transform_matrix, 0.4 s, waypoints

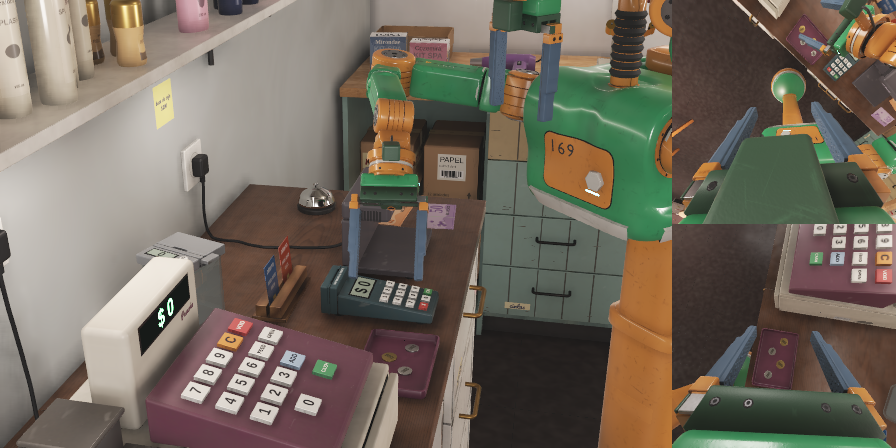R 423 -66 181, 37 46 -81, 76 -65 -2, 80. L 278 28 421, 0 0 -100, 0 -100 0, 80. Camera 1032 835 728, -47 -79 -40, -86 52 -2
right matrix: 0.532 0.762 0.369 0.423 0.610 -0.647 0.457 -0.066 0.587 -0.018 -0.809 0.181; gripper: 0.080
left matrix: 1.000 0.001 -0.001 0.278 0.001 -1.000 0.001 0.028 -0.001 -0.001 -1.000 0.421; gripper: 0.080

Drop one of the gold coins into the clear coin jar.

right matrix: 0.567 0.723 0.394 0.429 0.590 -0.691 0.419 -0.064 0.575 -0.005 -0.818 0.177
left matrix: 1.000 0.001 -0.001 0.277 0.001 -1.000 0.000 0.028 -0.001 0.000 -1.000 0.421
